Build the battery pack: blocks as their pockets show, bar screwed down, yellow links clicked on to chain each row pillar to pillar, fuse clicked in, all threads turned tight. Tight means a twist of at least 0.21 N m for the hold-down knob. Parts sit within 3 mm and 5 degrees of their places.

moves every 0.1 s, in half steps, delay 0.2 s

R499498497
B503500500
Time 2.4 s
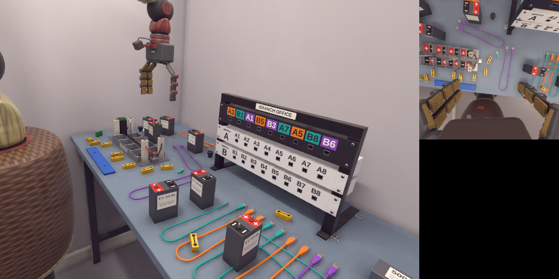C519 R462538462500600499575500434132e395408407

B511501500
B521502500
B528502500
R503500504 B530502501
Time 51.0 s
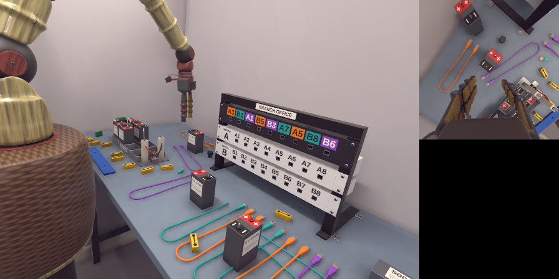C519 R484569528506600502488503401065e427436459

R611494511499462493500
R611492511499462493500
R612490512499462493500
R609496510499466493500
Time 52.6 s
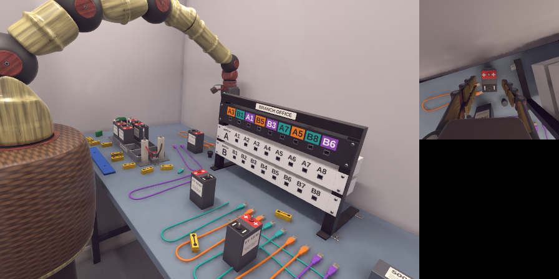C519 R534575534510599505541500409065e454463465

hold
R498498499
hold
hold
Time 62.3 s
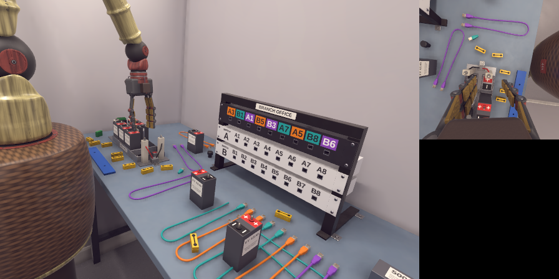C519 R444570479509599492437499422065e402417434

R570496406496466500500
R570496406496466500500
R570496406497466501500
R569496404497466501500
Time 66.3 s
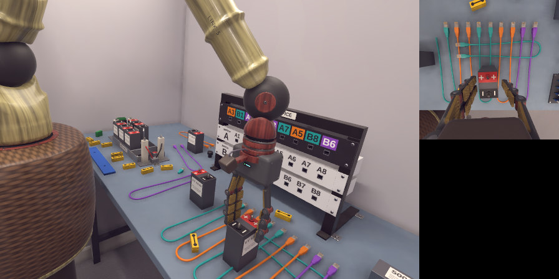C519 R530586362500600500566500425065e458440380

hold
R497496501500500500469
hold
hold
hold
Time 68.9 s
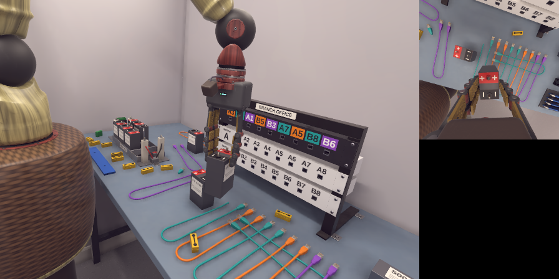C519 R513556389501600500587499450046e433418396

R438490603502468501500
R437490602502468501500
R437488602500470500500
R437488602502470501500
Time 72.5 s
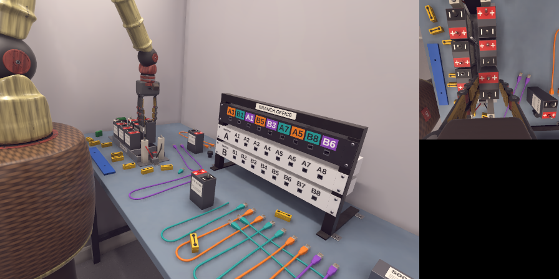C519 R439576516500600499578500563046e409426455

R500524496
R500524496
R500520496
R499514497
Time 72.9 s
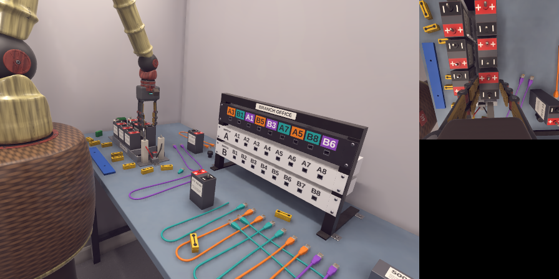C519 R439582516500600499578500563046e410429458

hold
R499496497
hold
hold
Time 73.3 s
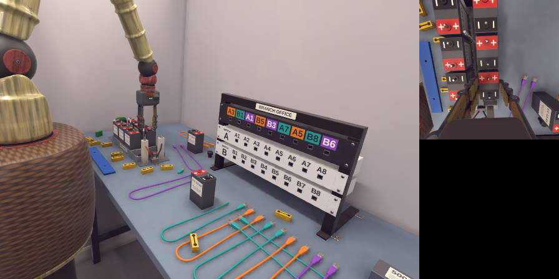C519 R439586516500600499578500563046e411431460

R500500496502500501510
R500500496502500501509
hold
hold
hold
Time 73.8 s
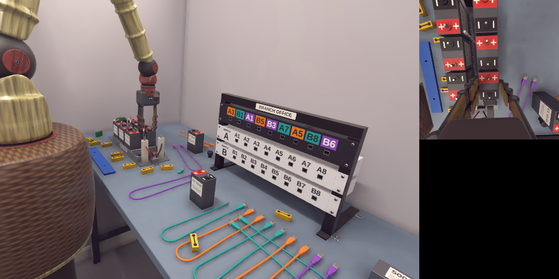C519 R439586516500600500578500563046e411431460

hold
R499496497
hold
R501492498
R501482498
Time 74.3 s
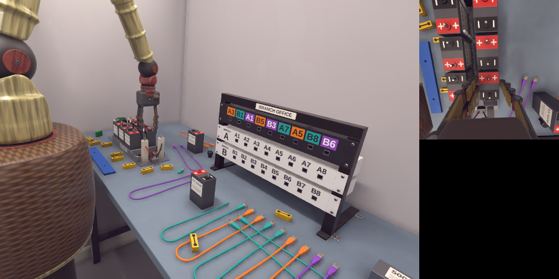C519 R439586516500600500578500563056e412432460

R501466498
R500450496
R516438500500500500509
R544432504
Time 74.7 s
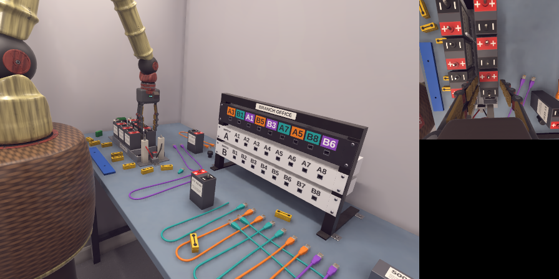C519 R439582516500600500578500563056e411430458

R573444508
R593466513
R604486514
R607490513
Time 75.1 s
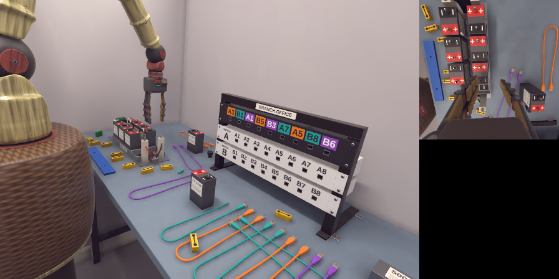C519 R449570517500600500578500563056e412426453

R607490513
R605488513
R605488513
R605488513
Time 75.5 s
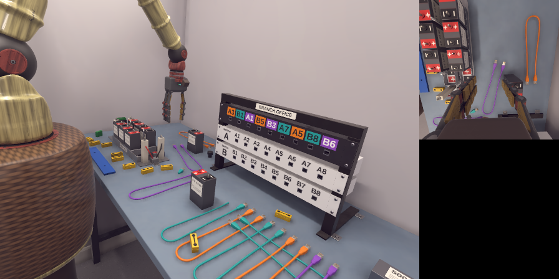C519 R471569521499600500578501563065e422430456

R593502510
R571522508502498497500
R544532504
R518528501
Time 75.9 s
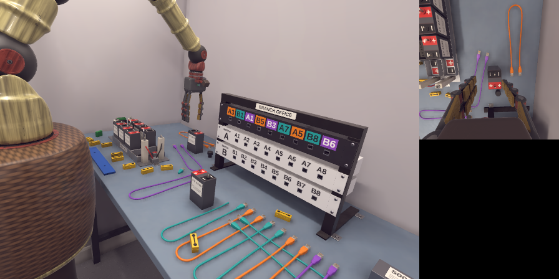C519 R492569524499600500578501563065e433438459

R503516499
hold
hold
hold
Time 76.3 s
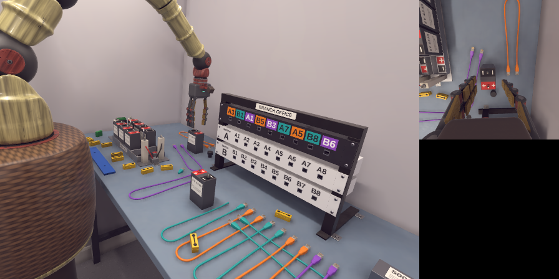C519 R495575524500600500577500564065e437442461

R501498498
hold
R499498497
R498504495
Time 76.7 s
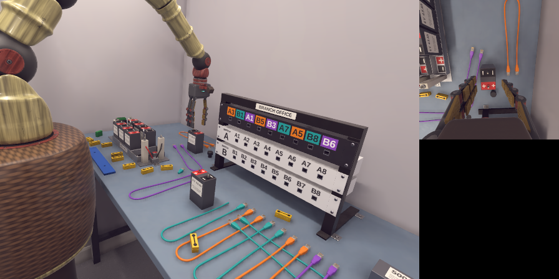C519 R495575525500600500577500564065e437443461

R498512495
R498528495
R497540496
R497544496
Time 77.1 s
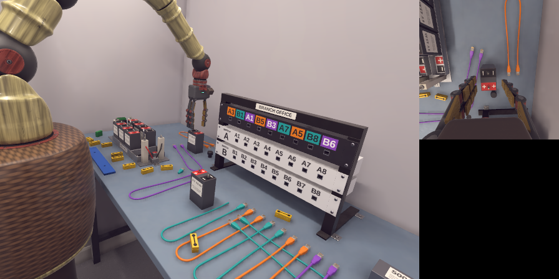C519 R495577524500600500577499564065e438443461

R499534497500502500500
R499524497
R499514497500500500500
R499506497
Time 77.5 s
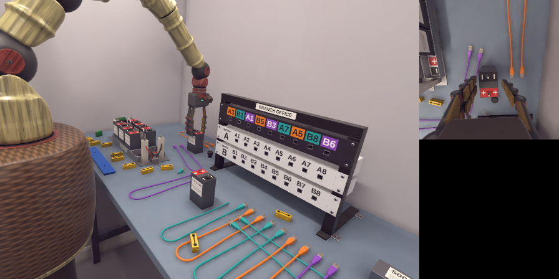C519 R495585524500600500578500563065e440448464

hold
hold
R500496496500500500469
hold
hold
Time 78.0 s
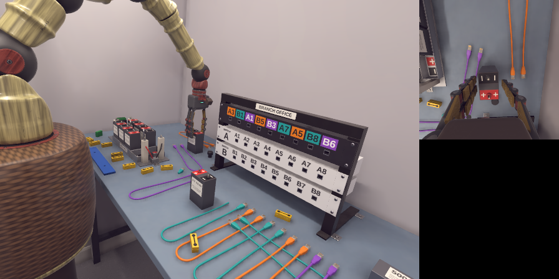C519 R495587524500600500577500563065e440449464

hold
hold
hold
hold
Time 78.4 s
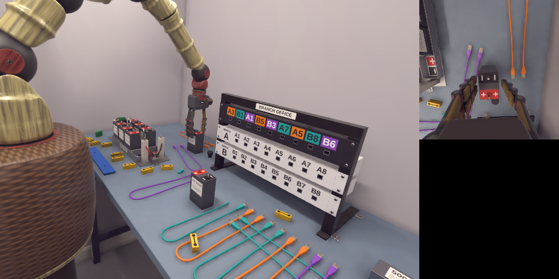C519 R495587524500600500577500563060e440449464

hold
hold
hold
R499494497
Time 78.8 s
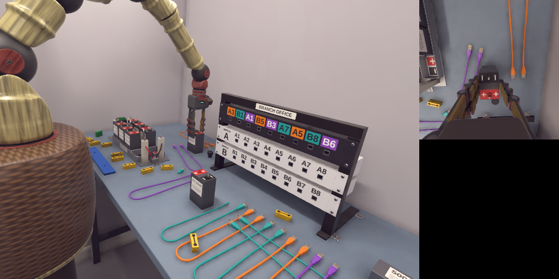C519 R495587524500600500577500563047e440449464

R499486497
R499472497
R496442495
R489416491
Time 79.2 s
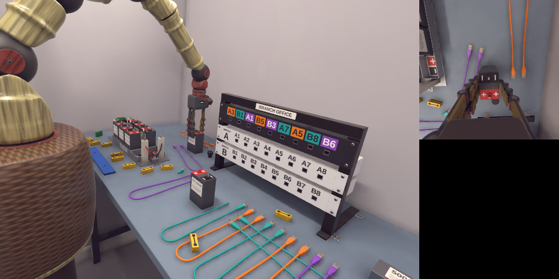C519 R495587524500600499577501563046e440449464

R473394483
R457390474
R439402462
R423422453
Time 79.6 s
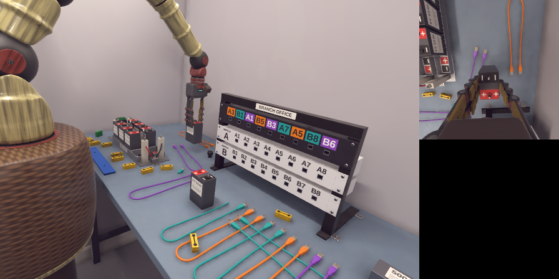C519 R491571522500600500577500563046e435440459

R411444446
R406456443
R401470439
R401474439
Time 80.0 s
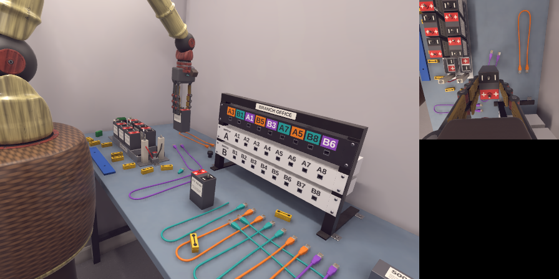C519 R476557512501600500577499563046e422425449

R401474439
R401476439
R403480439
R408490442
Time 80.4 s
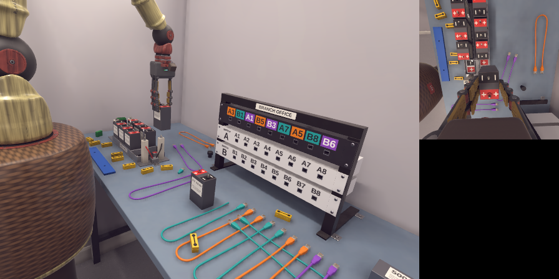C519 R455553500501600500577499563046e409416437

R430514457
R455538470
R478558486
R492564493
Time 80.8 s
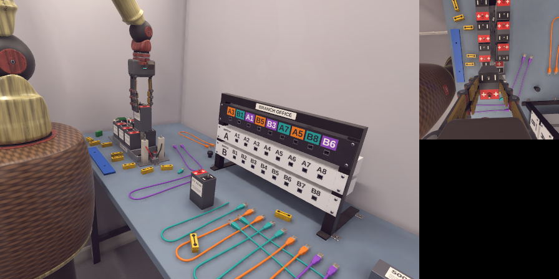C519 R439554490501600500577499563046e399411427

R499564497
R500560496
R498544495
R500526496
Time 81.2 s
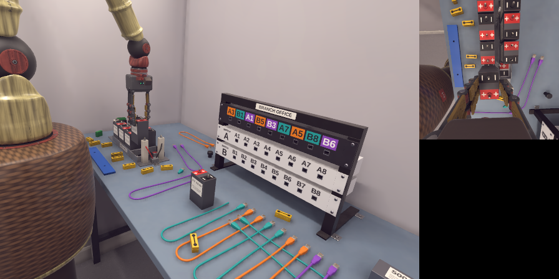C519 R437569490500600500577500563046e402415434

R500508496
Re513498521
R499492497
hold
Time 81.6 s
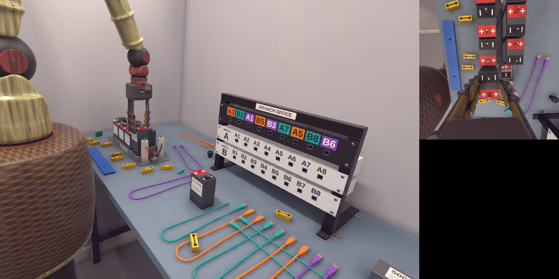C519 R437575489500600500577500563046e405419439

hold
R499502497
R498510499
R498520499
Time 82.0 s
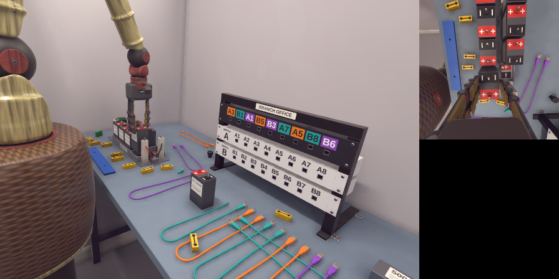C519 R437575489500600500577500563046e406418440

R501522498
R500524496
R501522498
R499520497
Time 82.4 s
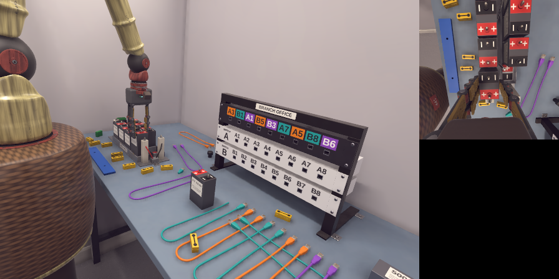C519 R436581490500600500577500563046e408421443

R499516497
R500506496
hold
hold
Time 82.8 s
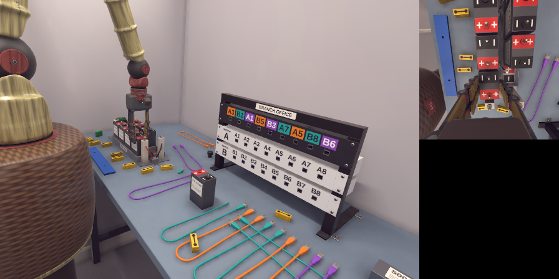C519 R436586490500600500577500563046e410424446

R499500497500502500510
R499500497500502500509
hold
hold
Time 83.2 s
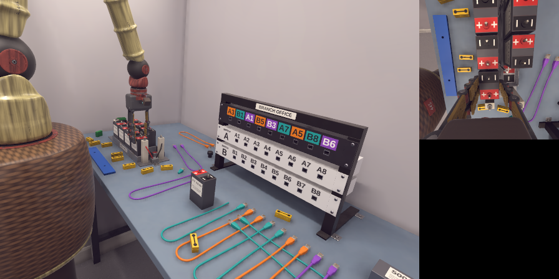C519 R436586490500600500578500563046e410424447

hold
hold
hold
R500496496
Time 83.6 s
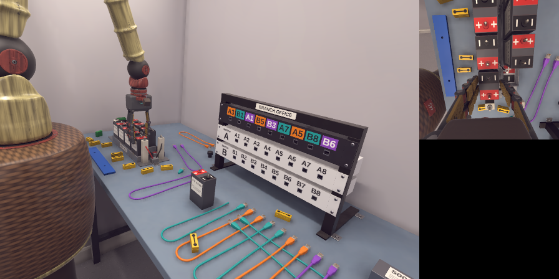C519 R436586490500600500578500563056e410425447

R500492496
R502482497
R502462497500500500509
R503440495
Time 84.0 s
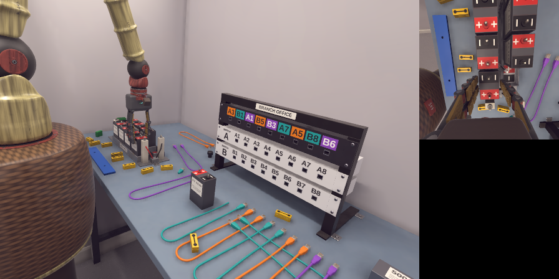C519 R436586489500600500578500563056e410424447

R516432479
R540438453
R563454432
R577474419
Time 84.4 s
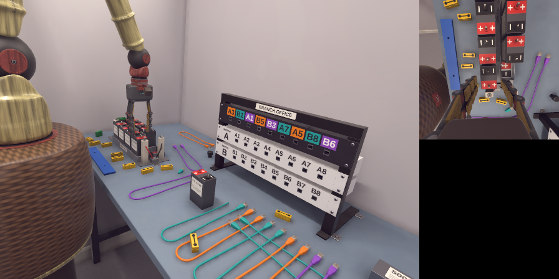C519 R439575487500600500578500563064e407419440

R582488415
R581494412
R581494412
R582494410
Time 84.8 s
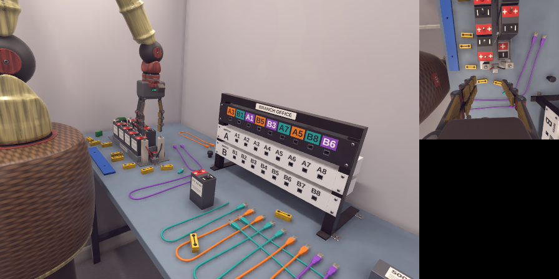C519 R454570471499600501578500563065e410415429

R582494410498502499500
R581494412
R582492413
R581492412
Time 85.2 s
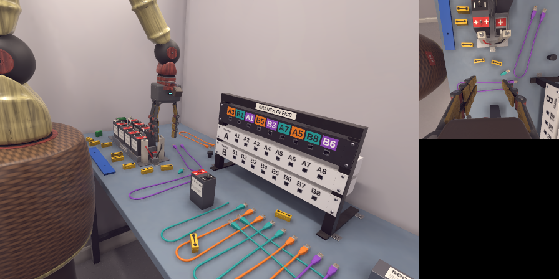C519 R470569454499600501578500562065e416415422

R581494412
R581496412497502496500
R582494413
R580492414
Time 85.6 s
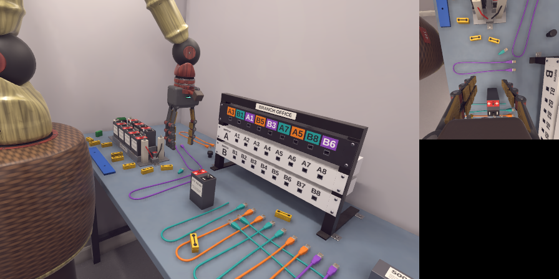C519 R487568437499600501578500562065e424417415

R571502421
R558522436
R537534459
R518534480498500499500
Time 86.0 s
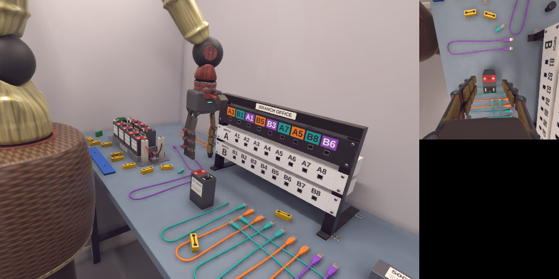C519 R502568420500600501579500561065e432420409

R503522495
R496510500
hold
hold
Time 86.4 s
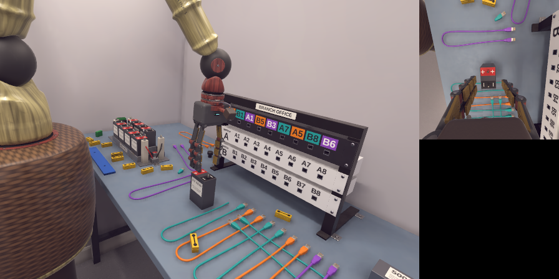C519 R506574416499600500579500561065e440424407

hold
hold
hold
R496496503
hold
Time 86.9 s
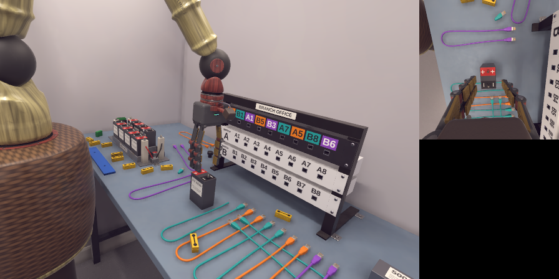C519 R506574416500600500579500561065e440424407

hold
hold
R496504500
R494514499
R491530500
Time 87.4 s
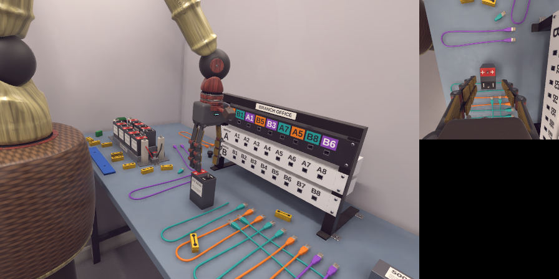C519 R506574416500600500579500561065e440424407

R494540499
R494542499
R496534500
R497524501
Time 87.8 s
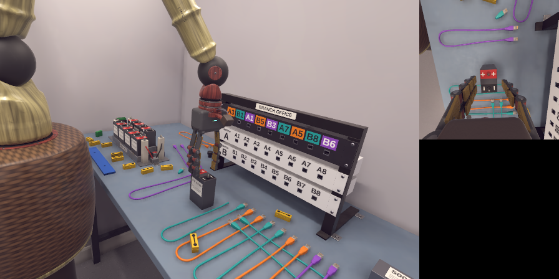C519 R505580416500600500579500561065e443427408

R497516501
hold
hold
hold
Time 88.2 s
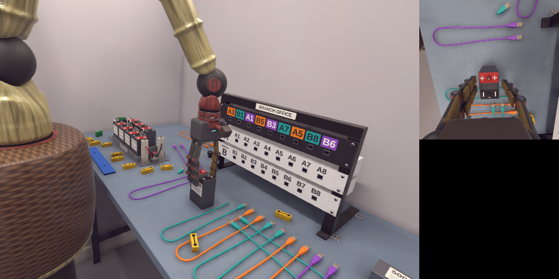C519 R505587416500600500579500561065e446431408

R497496498500500500469
hold
hold
hold
hold
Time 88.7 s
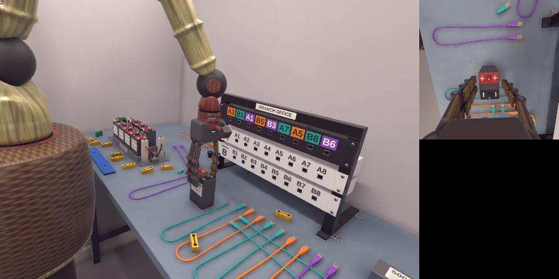C519 R505587416500600500579500561065e446431408

hold
hold
hold
hold
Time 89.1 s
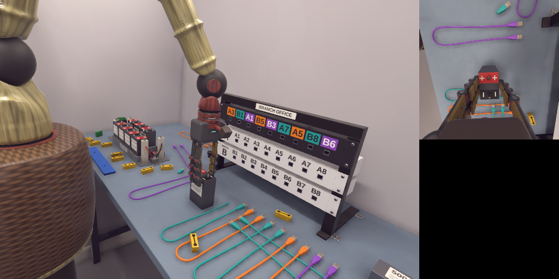C519 R505587416500600500579500561047e446431408

hold
R497492501
R496480503
R491462509
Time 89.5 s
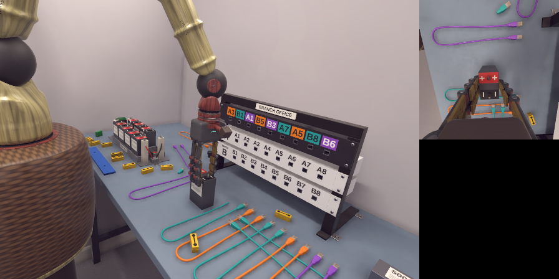C519 R505587416500600500579500561046e446431408

R485438524
R468426546
R451434571
R442448589
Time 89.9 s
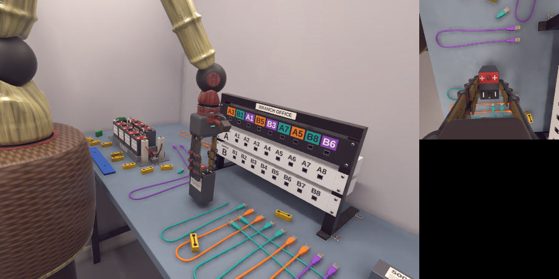C519 R504581418500600500579500561046e442427409

R436458595
R438458596
R437458593
R437456593502498501500
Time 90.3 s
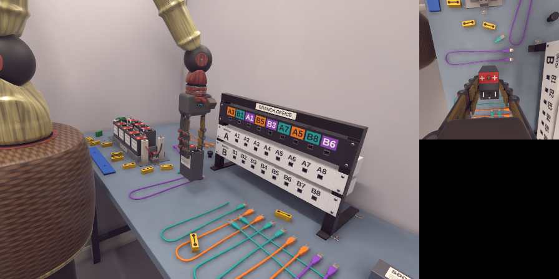C519 R493571435500600499579500561046e430420415

R436456595
R438456596
R438456596
R438458596
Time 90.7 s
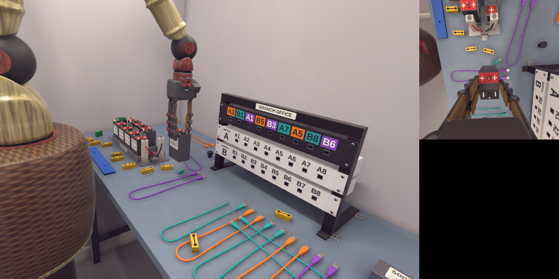C519 R481564454500600499579500562046e420416421

R438458596502498501500
R438456596
R439456594
R440466592
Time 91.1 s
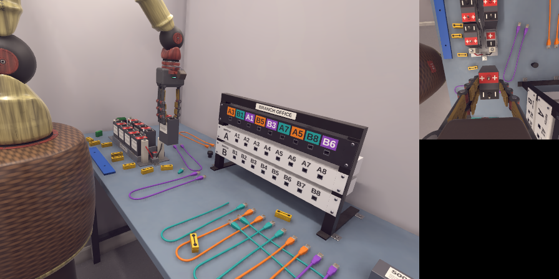C519 R468557473500600499578501562046e411413425

R440480592
R449504579
R465532556
R481554531
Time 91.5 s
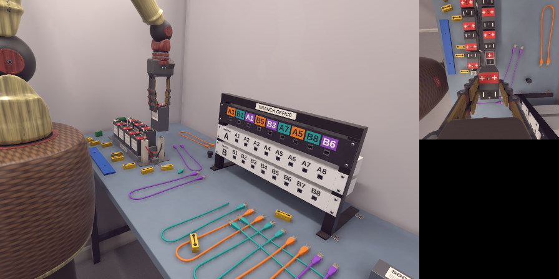C519 R456551493500600499578500563046e406413431

R493562512
R499564502
R501564498
R501554498
